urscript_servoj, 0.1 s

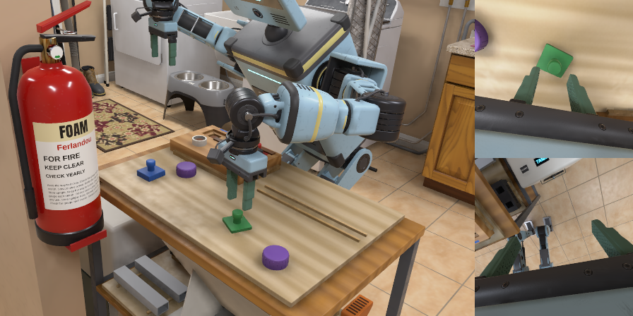R joints 155 59 -85 120 -60 108 -114, 395 -271 1016, 0 0 -100, 0 -100 0, 110. L joints 138 58 -96 84 97 -96 28, 568 410 882, -1 0 -100, 3 -100 0, 43. Torso joints 281. Base. Camera 1115 1125 1415, -54 -72 -44, -81 58 5
servoj([2.7030, 1.0364, -1.4897, 2.0909, -1.0551, 1.8822, -1.9931]) # right
rq_move(0) # right
servoj([2.4039, 1.0126, -1.6786, 1.4695, 1.6881, -1.6705, 0.4876]) # left
rq_move(155) # left
set_torso([0.281])
set_base([0.000, 0.000, 0.0000])

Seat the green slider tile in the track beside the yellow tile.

servoj([2.4033, 1.0095, -1.6785, 1.4699, 1.6776, -1.6650, 0.4893]) # left
